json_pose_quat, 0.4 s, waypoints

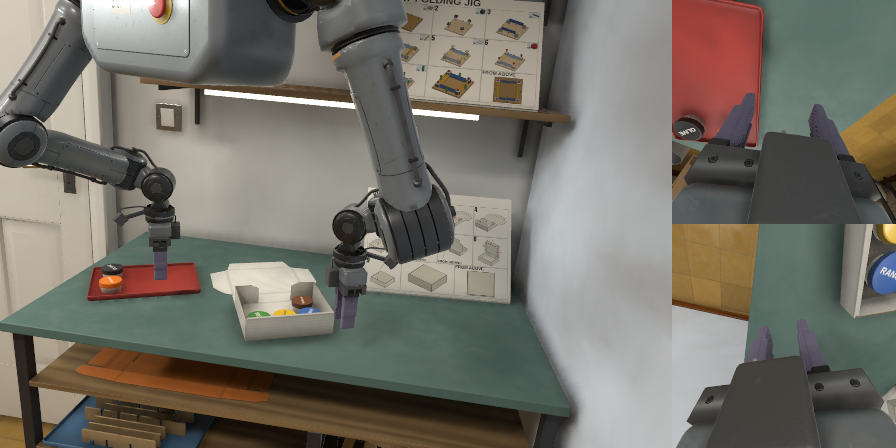R 293 -126 95, 0 0 -100, 58 82 0, 34. L 170 338 95, 0 -1 -100, -57 -82 0, 70. Base. Camera -521 -678 603, 77 56 -30, 61 -79 8
{"right": {"position": [0.293, -0.126, 0.095], "rotation": [0.000, -0.302, -0.953, 0.001], "gripper": 0.034}, "left": {"position": [0.170, 0.338, 0.095], "rotation": [0.002, 0.955, -0.298, 0.001], "gripper": 0.070}, "base": [0.000, 0.000, 0.000]}

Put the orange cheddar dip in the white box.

{"left": {"position": [0.125, 0.467, 0.088], "rotation": [0.002, 0.955, -0.297, -0.001]}}
